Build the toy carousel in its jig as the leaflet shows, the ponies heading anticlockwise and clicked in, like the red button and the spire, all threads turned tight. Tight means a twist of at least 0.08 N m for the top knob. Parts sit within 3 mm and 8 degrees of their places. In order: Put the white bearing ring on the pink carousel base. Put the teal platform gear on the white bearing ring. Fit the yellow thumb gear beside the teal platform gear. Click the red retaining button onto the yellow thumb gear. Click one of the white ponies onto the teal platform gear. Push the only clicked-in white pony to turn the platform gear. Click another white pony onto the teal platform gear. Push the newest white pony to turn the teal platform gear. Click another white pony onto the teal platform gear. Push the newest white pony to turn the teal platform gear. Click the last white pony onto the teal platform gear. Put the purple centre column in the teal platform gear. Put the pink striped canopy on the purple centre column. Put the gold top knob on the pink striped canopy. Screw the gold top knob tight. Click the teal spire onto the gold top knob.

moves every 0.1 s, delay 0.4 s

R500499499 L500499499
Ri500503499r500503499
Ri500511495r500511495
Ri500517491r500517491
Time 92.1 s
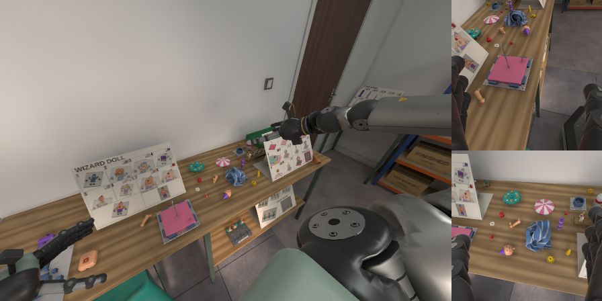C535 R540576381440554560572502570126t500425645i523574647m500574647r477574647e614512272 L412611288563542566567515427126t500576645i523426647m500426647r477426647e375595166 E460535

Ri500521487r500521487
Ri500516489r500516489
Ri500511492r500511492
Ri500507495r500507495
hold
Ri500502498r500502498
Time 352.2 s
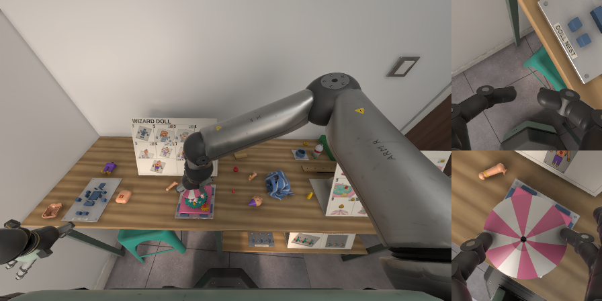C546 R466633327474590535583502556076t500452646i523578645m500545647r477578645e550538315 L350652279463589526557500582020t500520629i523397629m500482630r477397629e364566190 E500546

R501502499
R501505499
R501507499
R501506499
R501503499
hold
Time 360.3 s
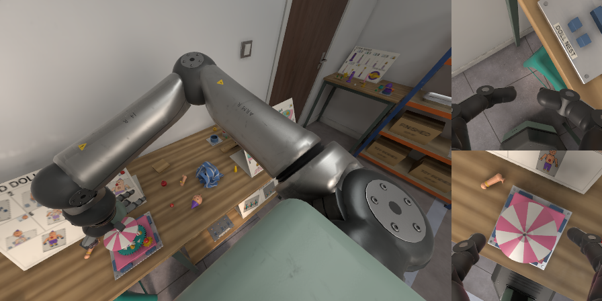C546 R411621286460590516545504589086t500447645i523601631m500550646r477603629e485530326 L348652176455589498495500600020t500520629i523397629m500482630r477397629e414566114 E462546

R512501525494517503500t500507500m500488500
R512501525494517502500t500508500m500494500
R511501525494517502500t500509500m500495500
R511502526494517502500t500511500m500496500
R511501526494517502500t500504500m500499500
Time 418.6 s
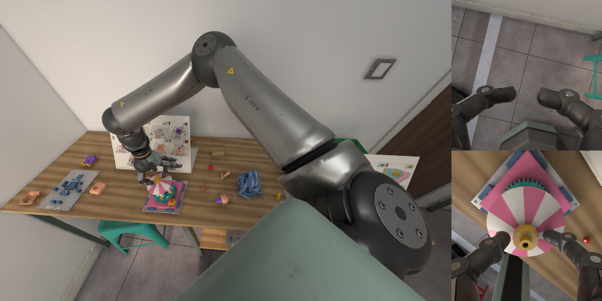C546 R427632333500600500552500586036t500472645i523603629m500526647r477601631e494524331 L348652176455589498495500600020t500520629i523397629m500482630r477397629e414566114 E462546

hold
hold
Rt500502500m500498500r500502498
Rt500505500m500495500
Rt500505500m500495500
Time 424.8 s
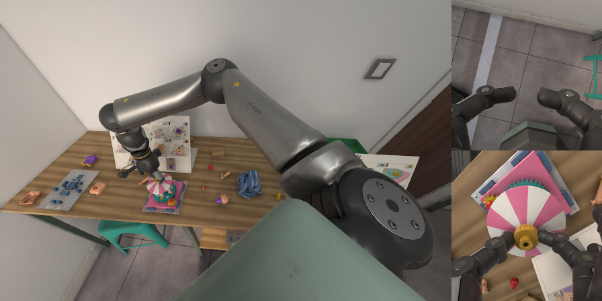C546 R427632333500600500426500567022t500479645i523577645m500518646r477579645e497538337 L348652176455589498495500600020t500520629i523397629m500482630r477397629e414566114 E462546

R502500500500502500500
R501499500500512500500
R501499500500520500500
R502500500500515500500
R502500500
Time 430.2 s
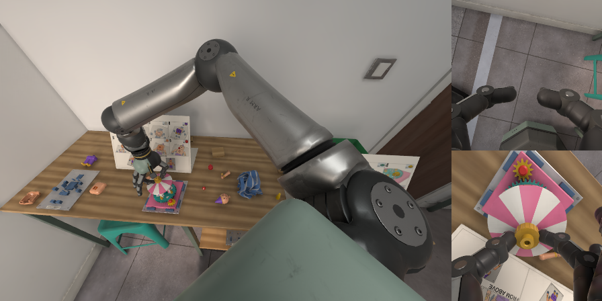C546 R427632333500600500423500437021t500480644i523578645m500519646r477580644e495528333 L348652176455589498495500600020t500520629i523397629m500482630r477397629e414566114 E462546

hold
hold
R501499500500509500500
R501499500500517500500
R502499500500512500500
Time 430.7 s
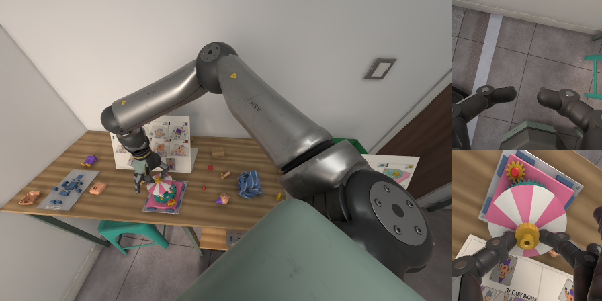C546 R427632333500600500411500454021t500480644i523578645m500519646r477578645e495529334 L348652176455589498495500600020t500520629i523397629m500482630r477397629e414566114 E462546

R502499500500504500500
R502499498500501500500
hold
hold
hold
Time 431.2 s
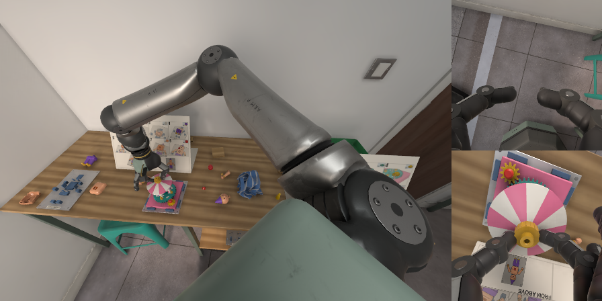C546 R427632333500600500405500468021t500480644i523578645m500519646r477578645e496530334 L348652176455589498495500600020t500520629i523397629m500482630r477397629e414566114 E462546

Rt500510497m500483494
R502500500t500502499m500496499
Rt500499500m500501500
hold
Rt500499500
Rt500499500m500500499
Rt500496500m500503500
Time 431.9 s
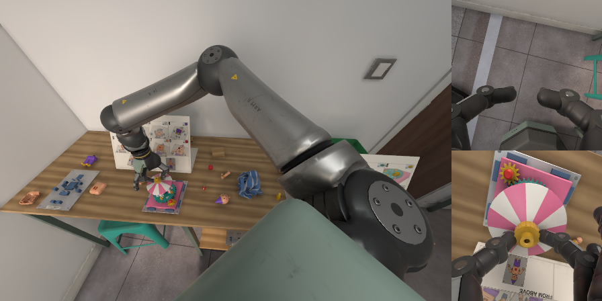C546 R427632333500600500405500469023t500479644i523578645m500520647r477578645e496530334 L348652176455589498495500600020t500520629i523397629m500482630r477397629e414566114 E462546

Rt500494500i500510495m500505500r500510495
Ri500514492r500514492
Ri500514492r500514492
Ri500513492m500501500r500513491
Ri500510493r500511491
Ri500508494r500508493
Ri500504496r500505496
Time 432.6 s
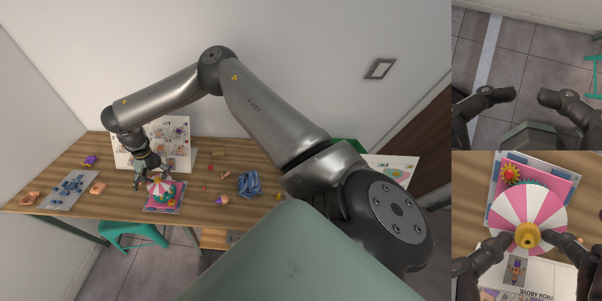C546 R427632333500600500405500469035t500473645i523588640m500526647r477588640e496531334 L348652176455589498495500600020t500520629i523397629m500482630r477397629e414566114 E462546

Rr500503498
R501496500i500503497
R501488500i500502498
R502479500
R506470501501500501500e507480497
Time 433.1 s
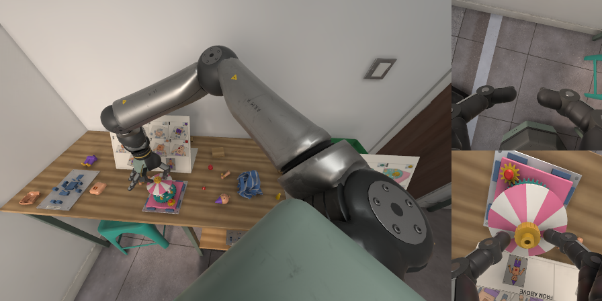C546 R427632333500600500405500469037t500472645i523600632m500526647r477602629e496531334 L348652176455589498495500600020t500520629i523397629m500482630r477397629e414566114 E462546

R513467506502500501500
R528477513503499502500i500502498
R541490520504498503500
R546498523505498503500
R548501523506498503500i500503498e546493514
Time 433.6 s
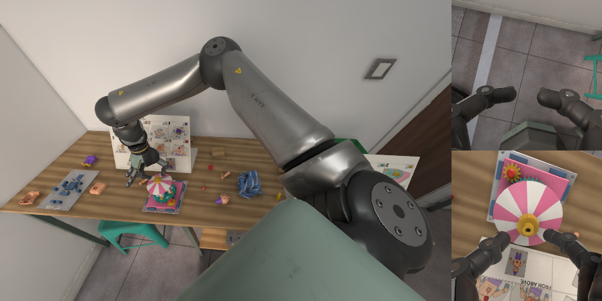C546 R428622334499600501405500469037t500472645i523598633m500526647r477603629e501522334 L348652176455589498495500600020t500520629i523397629m500482630r477397629e415566114 E462546

R547501522506498503500e546494511
R546501521506498503500i500504497e547498509
R546501522506498503500i500504496e548502507
R546501525506498502500e549507506
R544503529506498502500i500503497e549516506
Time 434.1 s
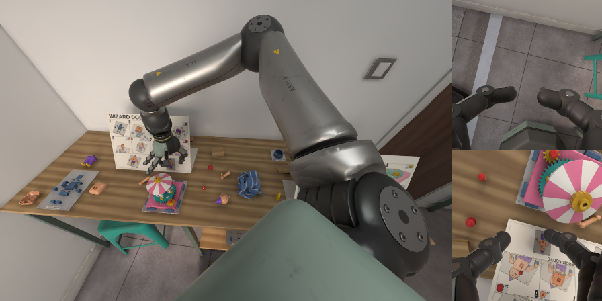C546 R450619345494599510406498465037t500472645i523597634m500526647r477603629e526518343 L347652176455589498495500600020t500520629i523397629m500482630r477397629e414566114 E462546

R540504532505498502500e546519504
R535505536504498501500e540521502
R531506539504498500500e532521501
R526506542504498499500
R521506545503498499500e514516501
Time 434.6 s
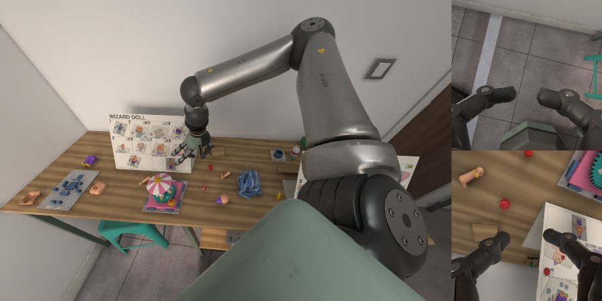C546 R474620360488597521408497461037t500472645i523599633m500526647r477603629e553524346 L347652176455589498495500600020t500520629i523397629m500482630r477397629e414566114 E462546

R516508547502498498500i500504496e504515503
R512509549
R507509549501498498500
R505509548501498497500
R504508547501499497500
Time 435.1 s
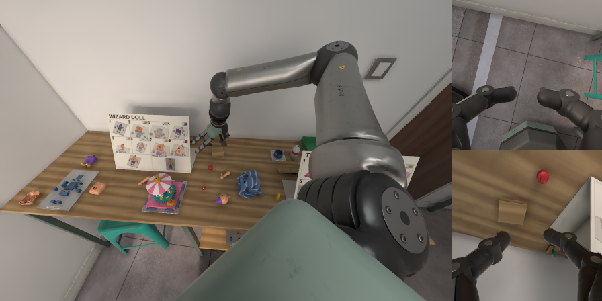C546 R488623383487596526409500458037t500472645i523599632m500526647r477603629e564533347 L347652176455589498495500600020t500520629i523397629m500482630r477397629e414566114 E462546

R504507543501499498500
R503505532501499499500
R503503520
R502500508
R501499501501500500500
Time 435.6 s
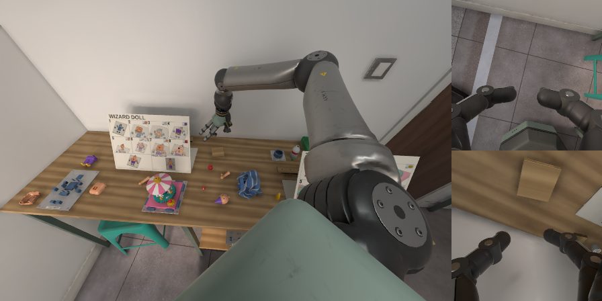C546 R491628409492596526411504455037t500472645i523600632m500526647r477603629e553537350 L347652176455589498495500600020t500520629i523397629m500482630r477397629e414566114 E462546

hold
hold
R500499500500500500500
R501499500
R503500499 B500500501
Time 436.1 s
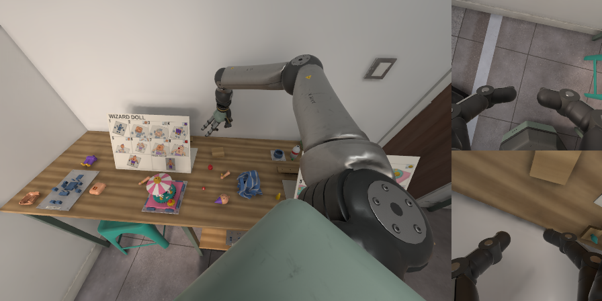C546 R492630417492596527411506454037t500472645i523600632m500526647r477603629e550538350 L347652175455589498495500600020t500520629i523397629m500482630r477397629e414566114 E462546

R507500499500501500500 B501501503
R512499499 B503502505
R516499499500501500500 B504503507
R520499499500502500500 B505504509
R525499498500503500500 B506505512
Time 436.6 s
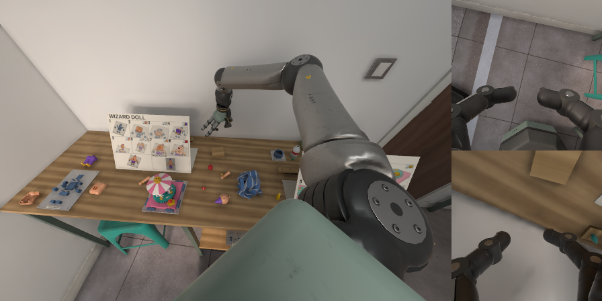C546 R492630417493596527411506454037t500472645i523600632m500526647r477603629e550538350 L347652175455589498495500600020t500520629i523397629m500482630r477397629e414566113 E462546

R529499497500503500500 B507506514
R532499496500503500500 B508506516
R535499496500503500500 B508507517
R538499496500504500500 B509508519
R541499495500504500500 B510508520
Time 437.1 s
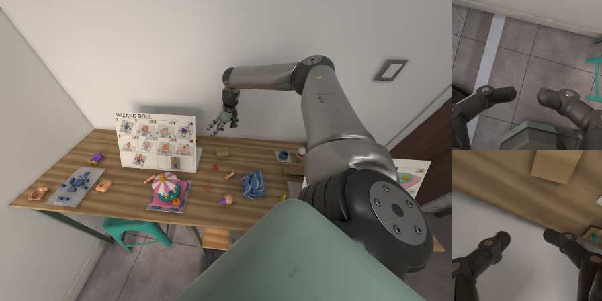C546 R503630417493596527409506458037t500472645i523600632m500526647r477603629e559539349 L347652175455589498495500600020t500520629i523397629m500482630r477397629e414566113 E462546

R542499494500504499500 B511508521
R545500493500504499500 B511509522
R546499492500505500500 B511509523
R545499491500505500500 B511509523
R546499490500505500500 B512510524
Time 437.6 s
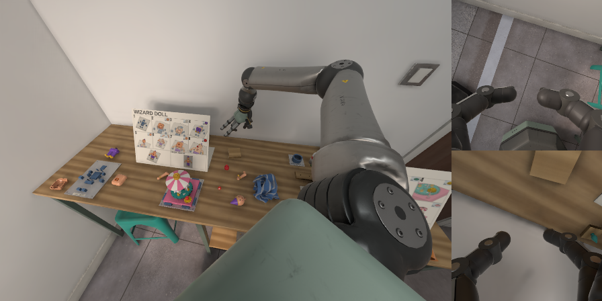C546 R523630415495596527407506464037t500472645i523600632m500526647r477603629e576541344 L347652176455589498495500600020t500520629i523397629m500482630r477397629e414566113 E462546

R545499490500504500500 B511510523
R544499489500504500500 B511509523
R544498488500505500500 B511509522
R542499488500505500500 B511509521
R538500488500504499500 B510508520
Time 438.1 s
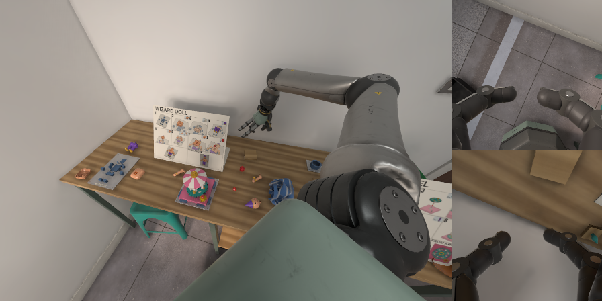C546 R548630411498596528404506472037t500472645i523600632m500526647r477603629e594547334 L347651176455589498495500600020t500520629i523397629m500482630r477397629e413566113 E462546

R536499488500503499500 B509508520
R533499489500503500500 B508507518
R530499489500504500500e511516484 B508506516
R526499490500503500500e509517486 B507506514
R522500492500502500500 B506505512
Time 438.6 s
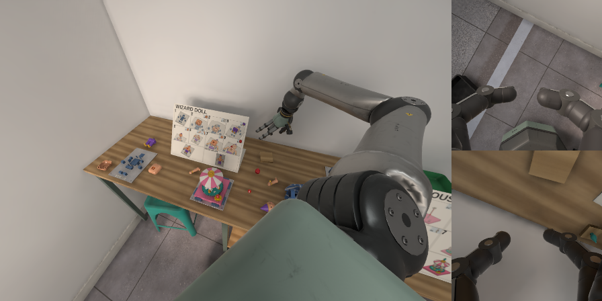C546 R571630405500596528402506480037t500472645i523600632m500526647r477603629e607556322 L347652176455589498495500600020t500520629i523397629m500482630r477397629e413566113 E462546

R519500492500502499500 B505504510
R515499494500502499500 B504503507
R511499495 B503502505
R506499497 B502501503
R502499499
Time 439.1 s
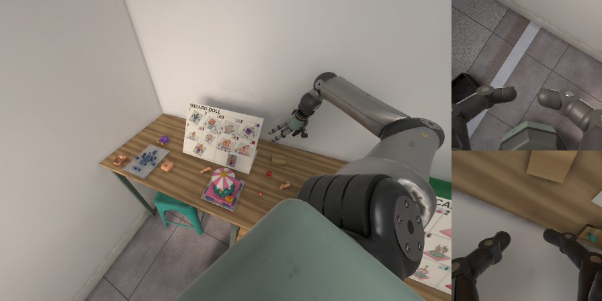C546 R585630400501596528401506485037t500472645i523600632m500526647r477603629e613564314 L347652176455589498495500600020t500520629i523397629m500482630r477397629e413566114 E462546

hold
hold
R493501506t500502500i500503497m500497500
R484503513500499501500t500504500m500495500
R475505521499498502500m500495500
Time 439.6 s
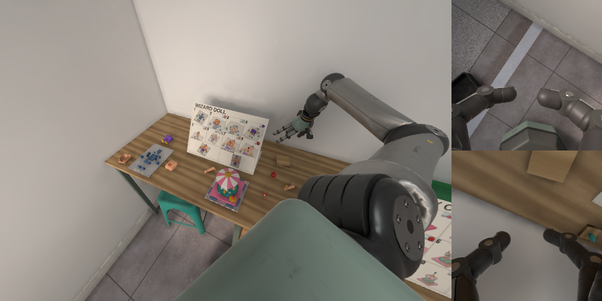C546 R589630398502596528401506486037t500472645i523600632m500526647r477603629e614564312 L347652176455589498495500600020t500520629i523397629m500482630r477397629e413566114 E462546

R469507527499498502500t500501500m500499500
R466507529499498502500t500507498i500502498m500489496r500499501
R465508529499498502500t500500501i500504497m500499500r500500499
R465507528499498502500t500502500m500496499r500500499e466485531
R465506526500498502500t500509498i500501499m500488497r500498502
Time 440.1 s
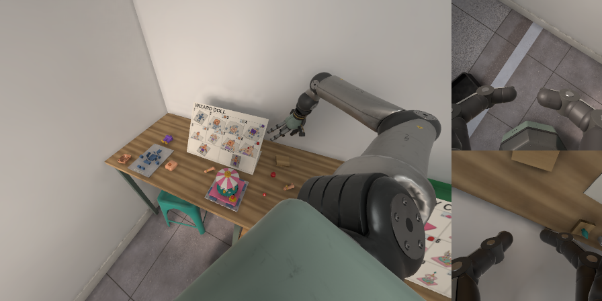C546 R579632408500596527401504484029t500475644i523599632m500522647r477603629e608556322 L347652176455589498495500600020t500520629i523397629m500482630r477397629e413566114 E462546

R466506523500499502500t500500501i500502498m500503501r500502498
R467505522499499501500
R468507518t500496501r500504496
R470510514499500500500
R478516509498500500500r500503498
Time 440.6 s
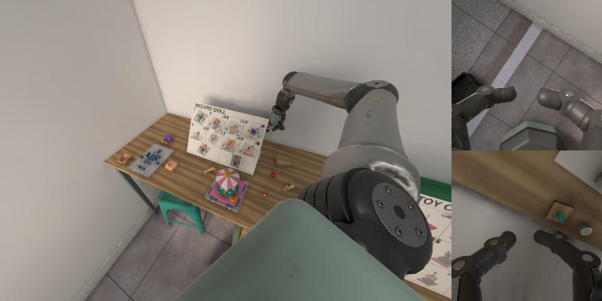C546 R559637423496597524402501481013t500481644i523601631m500512644r477599633e588548338 L347652176455589497495500600020t500520629i523397629m500482630r477397629e413566114 E462546

R486522505497500500500
R494522501497500499500r500504497
R498517499r500502498
R500509498
Rr500501499
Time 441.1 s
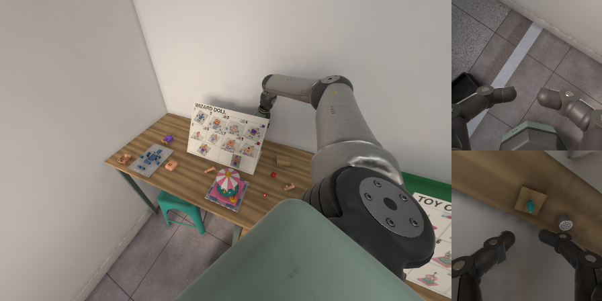C546 R546645430496598520402500481026t500478645i523603629m500521646r477601631e569551347 L347652176455589498495500600020t500520629i523397629m500482630r477397629e414566114 E462546

hold
hold
R500499500499500500500
hold
R500503499
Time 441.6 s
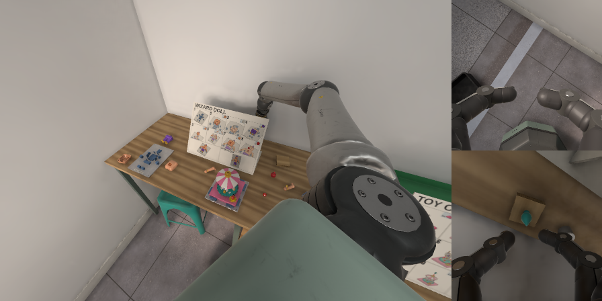C546 R545650429497598519402500481026t500477645i523603629m500521646r477601631e566553348 L347652175455589498495500600020t500520629i523397629m500482630r477397629e414566114 E462546

R501510500
R501515500
R500518500
R500516500
R500512500
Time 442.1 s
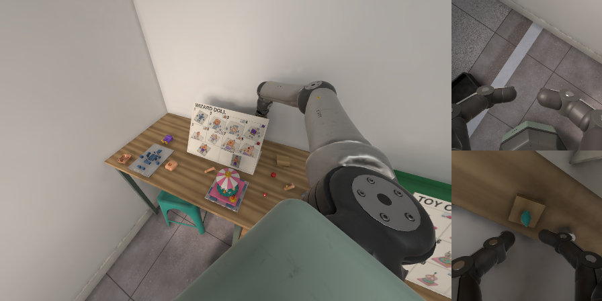C546 R545652430497598518402500481026t500477645i523603629m500521646r477602630e565555349 L347652176455589498495500600020t500520629i523397629m500482630r477397629e414566114 E462546

R500508499
hold
hold
hold
hold
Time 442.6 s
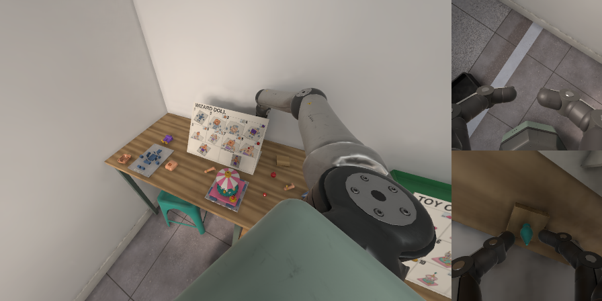C546 R544660430497598517402500480026t500477645i523603629m500521646r477602630e562560349 L347652175455589498495500600020t500520629i523397629m500482630r477397629e414566113 E462546

hold
R499499499
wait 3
R501499499t500503500m500497500r500501499
R502499499t500505500m500496500
Rm500495500
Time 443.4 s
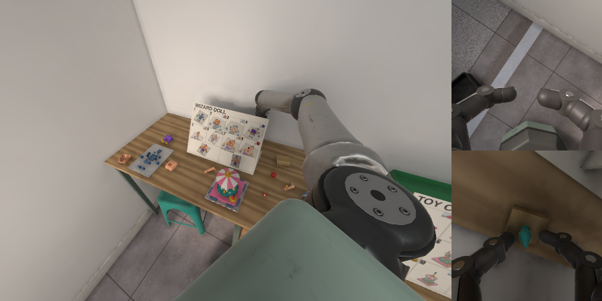C546 R544660430497598518402500480026t500477645i523603629m500521646r477602630e562560349 L347652175455589498495500600020t500520629i523397629m500482630r477397629e414566114 E462546

Rt500504500m500495500
Rt500504500m500495500
Rt500504500m500495500
Rt500504500m500495500
Rt500501500m500497499
Rt500504498i500496503m500492496r500499500
Rt500507497i500494505m500488494r500496503
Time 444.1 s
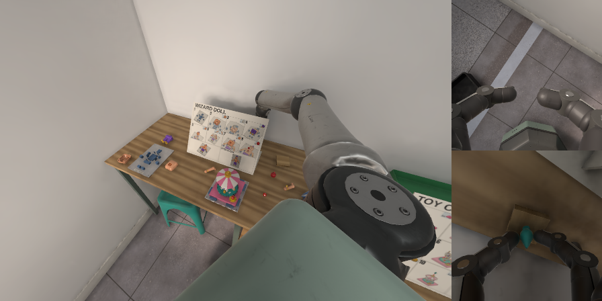C546 R545660430497598518402500481013t500483645i523603629m500514647r477601631e562560349 L347652175455589498495500600020t500520629i523397629m500482630r477397629e414566114 E462546

Rt500508497i500494505r500493505
Rt500509497i500494505m500488496r500494504
Ri500494505r500497502
Ri500493505r500499500
R500496499t500515493i500493504m500477488r500503498
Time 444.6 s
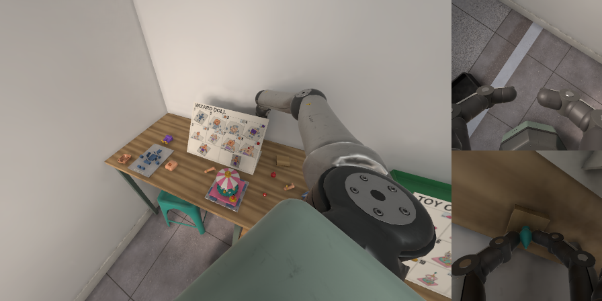C546 R545660430497598518402500481010t500484645i523598632m500512646r477596635e562560349 L347652175455589498495500600020t500520629i523397629m500482630r477397629e414566113 E462546

R500491499t500524488m500465478
R501485499t500526486i500494503m500462475r500504497
R501481498t500526486i500493504r500502498
R500480499i500493504m500462475r500501499
R500484499i500494503
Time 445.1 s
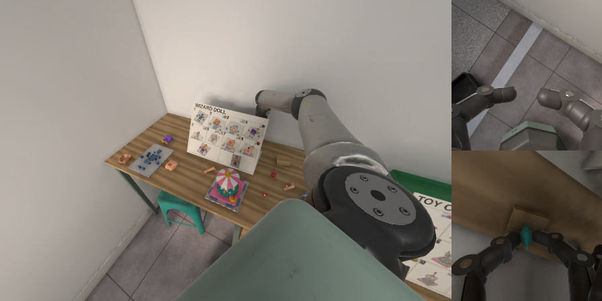C546 R544659430497598518402500481009t500485644i523588640m500512646r477587642e562559349 L347652175455589498495500600020t500520629i523397629m500482630r477397629e414566113 E462546

R500490499i500496502
R501495499
hold
hold
R500498499
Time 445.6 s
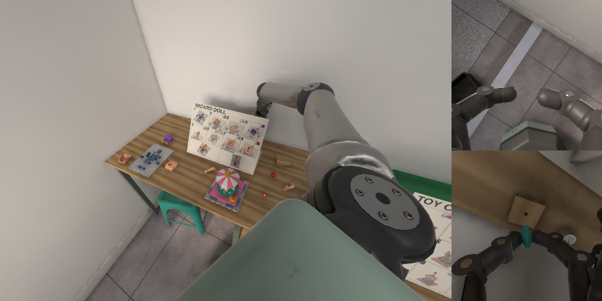C546 R544651430497598518402500480008t500486644i523580644m500512646r477585643e565554349 L347652176455589498495500600020t500520629i523397629m500482630r477397629e414566114 E462546

R500489499502500501500
R503479499503500501500
R513473496504500501500
R521473491504500501500
R526481488
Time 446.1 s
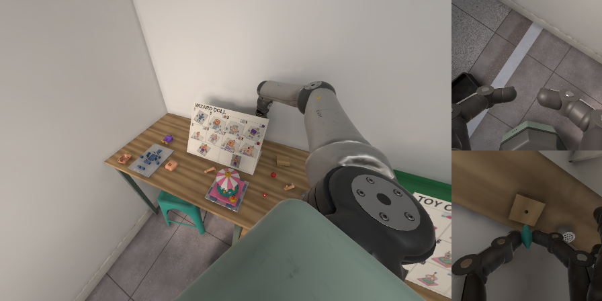C546 R544648430496598519402500480008t500486644i523578645m500512646r477584643e567553348 L347652175455589497495500600020t500520629i523397629m500482630r477397629e414566113 E462546

R528489485501498500500
R531494479501495498500
R535494471501493497500
R537494466501489496500
R537494462500486495500
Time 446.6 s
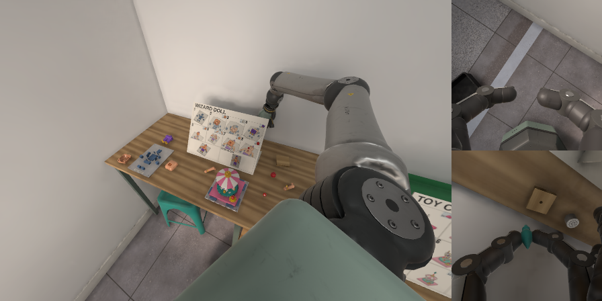C546 R555637426495597524402500479008t500486644i523578645m500512646r477584643e584549341 L347652176455589498495500600020t500520629i523397629m500482630r477397629e413566114 E462546

R531493458499484494500
R522493456499484495500
R508491453499484496500
R493490453498485497500
R478490456497488498500
